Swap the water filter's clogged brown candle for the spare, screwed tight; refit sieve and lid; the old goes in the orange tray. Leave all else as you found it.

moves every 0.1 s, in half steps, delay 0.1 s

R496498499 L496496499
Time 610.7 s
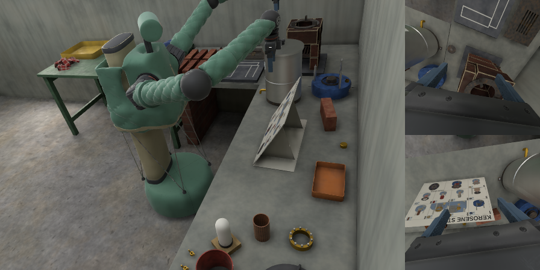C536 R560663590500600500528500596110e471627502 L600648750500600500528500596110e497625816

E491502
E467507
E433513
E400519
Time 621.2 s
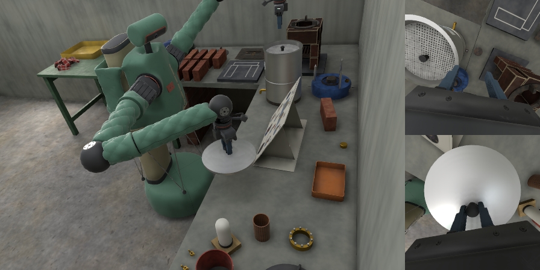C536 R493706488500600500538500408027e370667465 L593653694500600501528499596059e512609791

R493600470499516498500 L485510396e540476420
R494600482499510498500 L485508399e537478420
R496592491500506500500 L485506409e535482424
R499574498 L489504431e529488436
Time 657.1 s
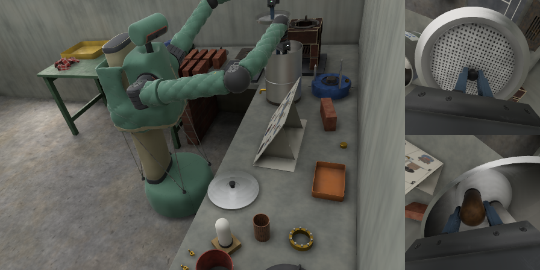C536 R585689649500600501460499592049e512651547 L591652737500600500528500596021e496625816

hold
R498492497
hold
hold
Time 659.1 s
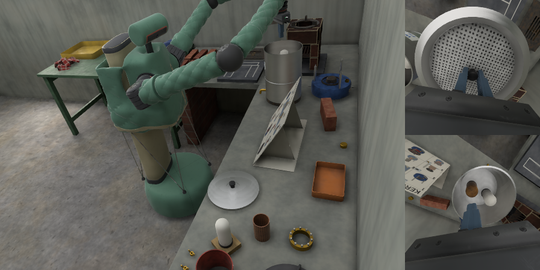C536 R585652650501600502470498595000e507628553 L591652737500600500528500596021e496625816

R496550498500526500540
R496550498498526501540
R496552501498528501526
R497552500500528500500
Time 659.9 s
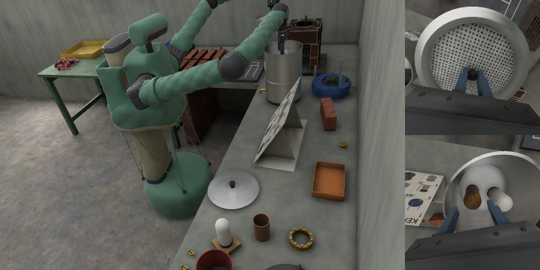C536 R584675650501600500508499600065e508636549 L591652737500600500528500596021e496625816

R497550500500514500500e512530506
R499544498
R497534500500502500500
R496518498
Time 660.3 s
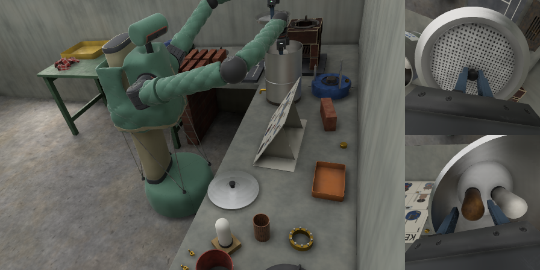C536 R584686650500600500519500598065e509640548 L591652737500600500528500596021e496625816

R496506498
hold
R497498500500500500460
R499496498500500500460
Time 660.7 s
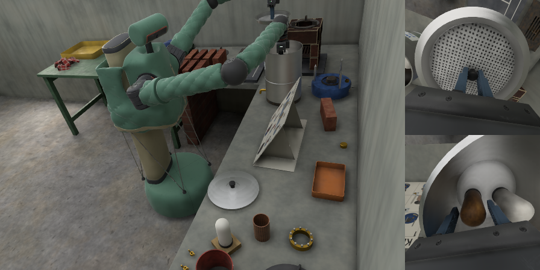C536 R584689650500600500519500598065e509642547 L591652737500600500528500596021e496625816

R499496498500500500460
R496496498500500500460
R496496498500500500490
R496496498500500500490
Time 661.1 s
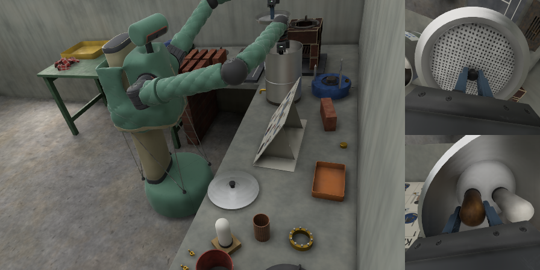C536 R584689650500600500519500598048e509642547 L591652737500600500528500596021e496625816

R496496498500500500490
R496490498
R496484498
hold
R496482498
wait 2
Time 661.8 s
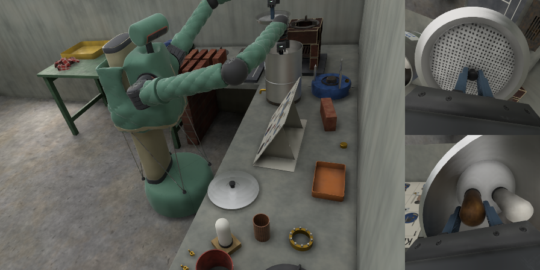C536 R584687650500600500520500598048e509640547 L591652737500600500528500596021e496625816

hold
hold
R499498498
R499498498
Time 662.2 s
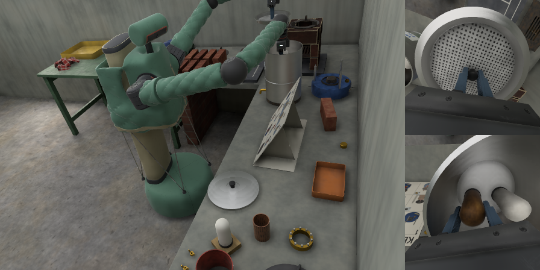C536 R584687650500600500520500598048e509641548 L591652737500600500528500596021e496625816

hold
hold
hold
R497474500
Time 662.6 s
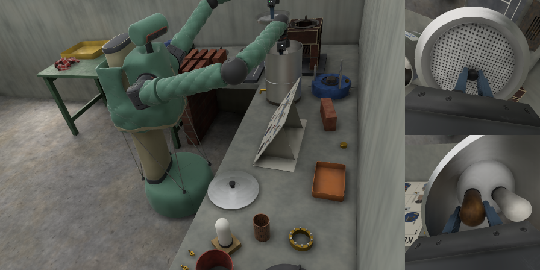C536 R585687650500600500519500598048e509641548 L591652737500600500528500596021e496625816

R497448500
R497416500502502499500
R496396498502504499500
R496382498502508499500e493450528
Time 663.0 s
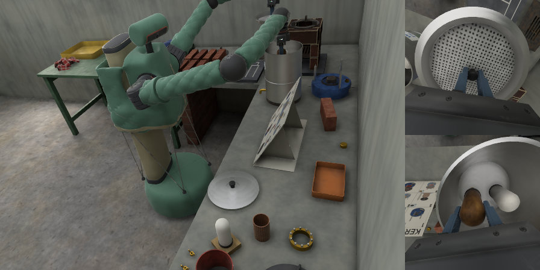C536 R585676650500600500520500598048e509637549 L591652737500600500528500596021e496625816

R497380500502512499500e492446533
R498384501504516499500
R498392497506520498500
R499408478506524498500
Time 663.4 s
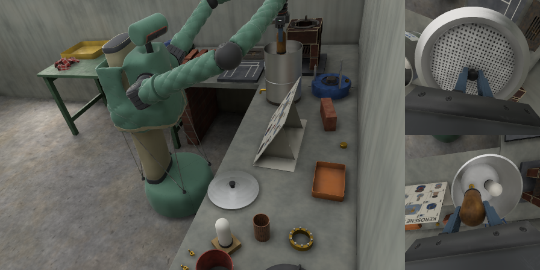C536 R585650650501600503532497595048e505623553 L591652737500600500528500596021e496625816

R499422456506526498500
R502450426506526498500
R503466400506526498500e475496449
R503484388506526501500
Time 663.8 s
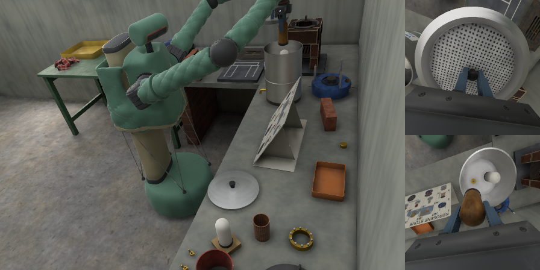C536 R586638636503600507549493587048e499619544 L591652737500600500528500596021e496625816

R503494388506526501500
R505502386506526501500
R504508388506526501500
R503512390506526501500 L497496500
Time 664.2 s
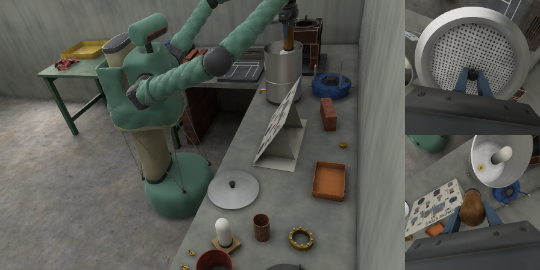C536 R587639612504599510565490576048e492622529 L591652737500600500528500596021e496625817

R504514388507526500500e473528443
R504518388507526500500e472528446
R504522388506526501500e475532449
R503526390507524502500e478532454
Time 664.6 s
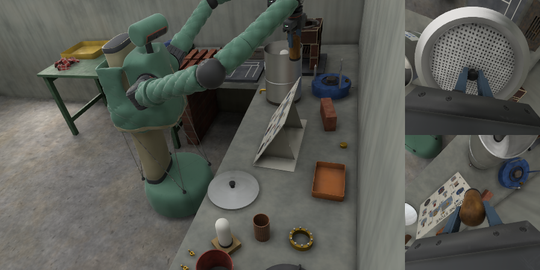C536 R589644589506599514578487561048e484627515 L591652737500600500528500596021e496625817

R505530389507526502500e477534455
R504530392507526502500e477534460
R503532390507526502500e480536463
R503536393507526502500e478536464
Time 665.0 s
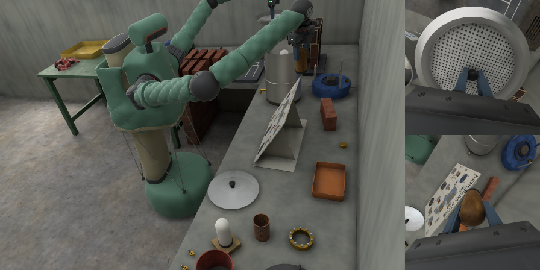C536 R590650569507598518587486547048e478632507 L591652737500600500528500596021e496625817

R504540395507524502500e478538467
R504540395507526502500e483538470
R502542396507526502500e485538474
R505546399507524502500e488540477
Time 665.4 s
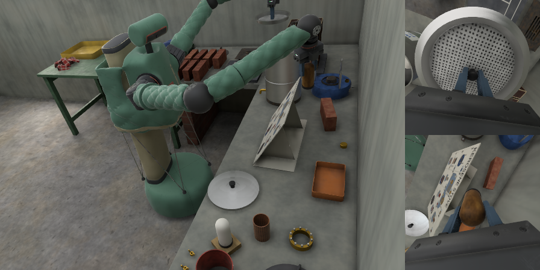C536 R592661544508597522595486527048e470640496 L591652737500600500528500596021e496625817

R505548399508524504500e491538482
R503550400508526504500e492536483
R502556399508526504500e492540483
R502556406508524504500e496538488
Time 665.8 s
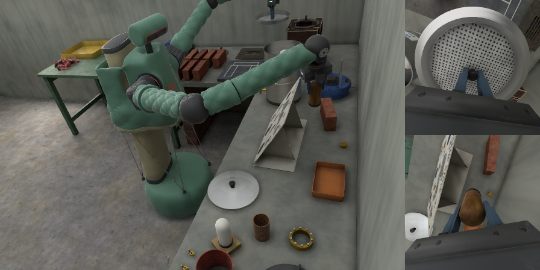C536 R593672524510596526599487509048e465647490 L591652737500600500528500596021e496625817

R502560406508526504500e500540490
R503562410508524504500e506536495
R503564410508524504500
R503568413508524504500
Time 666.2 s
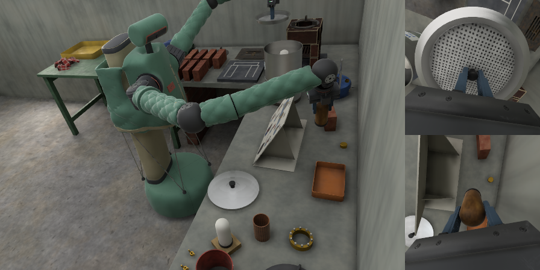C536 R594684506511595529599491492048e463652487 L591652737500600500528500596021e496626817

R502570416508524504500
R502580419508524507500
R501582424508524507500
R502580439506520505500
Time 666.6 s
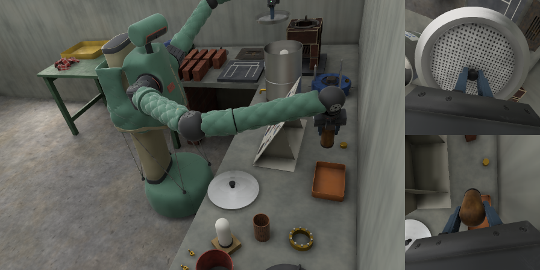C536 R596701489512594533597496475048e462661486 L591652737500600500528500596021e496626817

R501576447505516504500
R499560466504510502500
R497544480503508500500
R498522494
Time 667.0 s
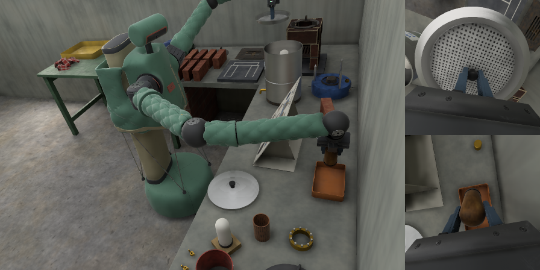C536 R596716479513593535593500464048e464669486 L591652737500600501528500596021e496626817

R496506498
hold
R497496500
hold
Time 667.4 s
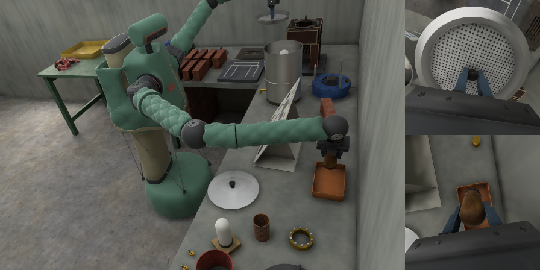C536 R596718479514593535593500463048e463670485 L591652737500600500528500596021e496626817

hold
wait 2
R496494501
R494492502
R496492501
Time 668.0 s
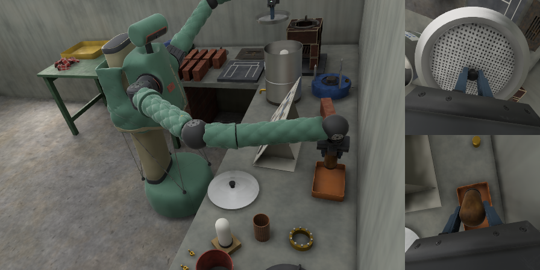C536 R596718479514593535593500463048e463670485 L591652737500600500528500596021e496626817

hold
hold
hold
R500516500
R501538502
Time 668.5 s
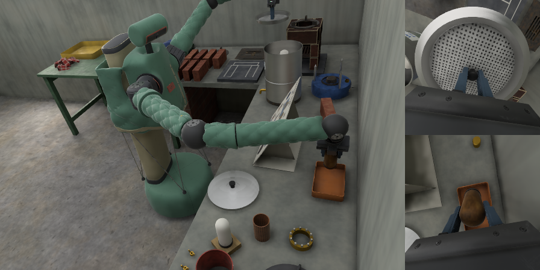C536 R596718479514593535593500463048e463671485 L591652737500600500528500596021e496626817

R502554503e526528515
R502552499500502500500e524524515
R496536491
R488522481500502500500
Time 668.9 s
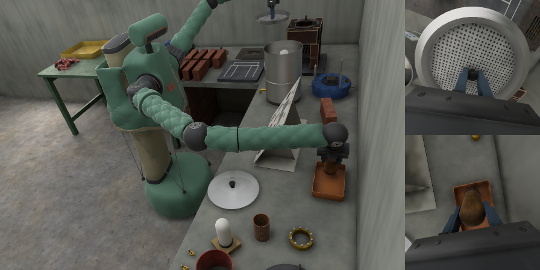C536 R597728479514593535593500463048e464674485 L591652737500600501528500596021e496626817

R482512469
R479516458500502500500
R481524457
R483534463
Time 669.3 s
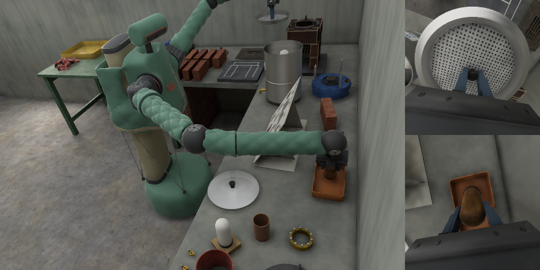C536 R594732474515592535592499462048e462676484 L591652737500600500528500596021e496626817

R485544474
R488556481
R494566492
R498546497
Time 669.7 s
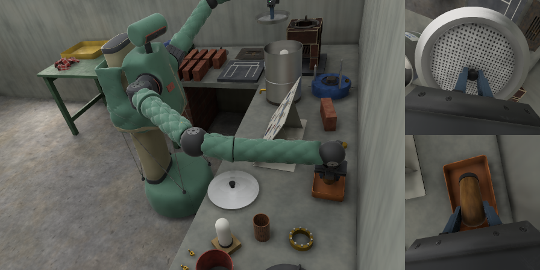C536 R591739467515592536592500461047e462680484 L591652737500600500528500596021e496625817

R494520499
R493512500497500500515
R494514499
R496514501500500503500
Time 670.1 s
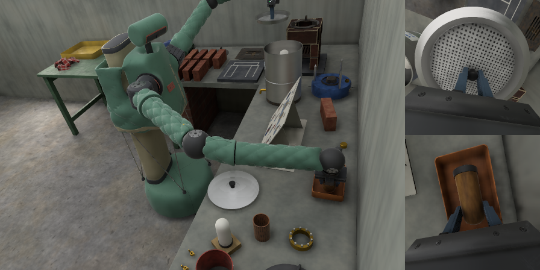C536 R592745466515593535592499462055e462683484 L591652738500600500528500596021e496626817

hold
hold
hold
hold
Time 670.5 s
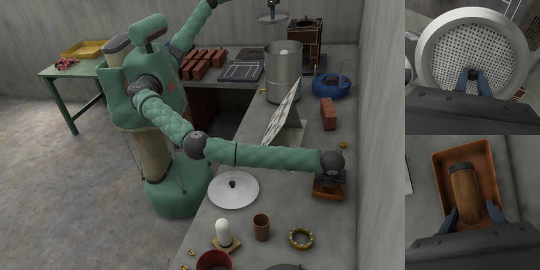C536 R592747466514593535592500461062e462683484 L591652737500600501528499596021e496626817

hold
hold
hold
hold
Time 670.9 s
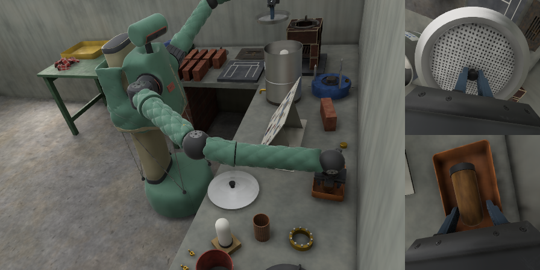C536 R591747466514593535592500461062e462683484 L591652737500600500528500596021e496626817

R497476500
R497452500500500500518
R497422500499498498500
R492406499497496500500
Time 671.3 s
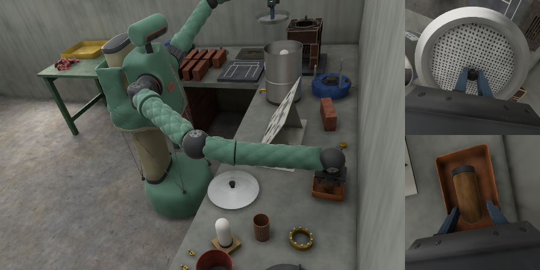C536 R591741466514593535592500462062e461679484 L591652737500600501528500596021e496626817

R477398492494492499500e503454500
R458406484492490499500
R432424473492486499500
R412448466490484500500
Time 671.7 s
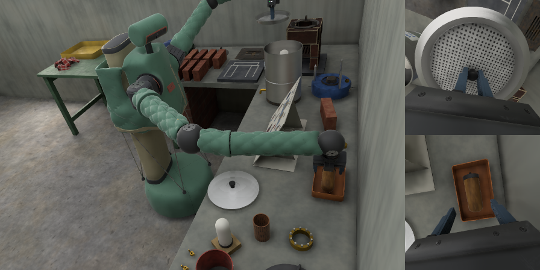C536 R587723465514594532594498466080e457671481 L591652737500600500528500596021e496626817

R400470460490484500500
R397482459492484499500
R396488458492484499500
R397492459490484500500
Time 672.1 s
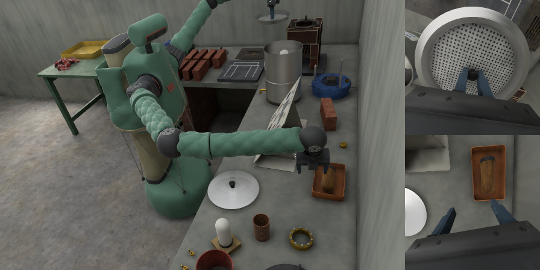C536 R565715456511596526598495479080e433668471 L591652737500600500528500596021e496626817

R393494460490484500500e422496476
R393492460490484500500
R396488460491484502500
R396490460491484502500
